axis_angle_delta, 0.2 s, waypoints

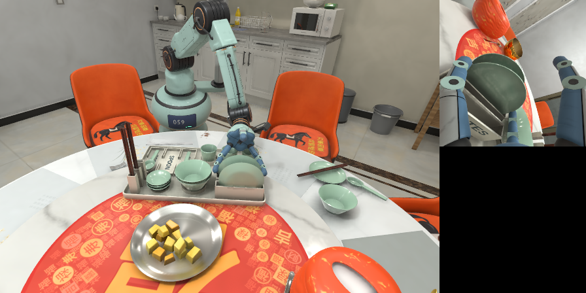R 639 173 157, 97 -19 -11, -11 -86 50, 142, tips 0 -83 147, 71 40 146, -71 41 146. Base. Camera 1200 28 569, -83 12 -54, 13 99 2

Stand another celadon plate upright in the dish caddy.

position: -1.7 0.3 1.2; thumb: 0.0 0.1 0.0; index: -0.1 0.0 0.0; middle: 0.0 0.0 0.0
base: 0.0 0.0 0.0
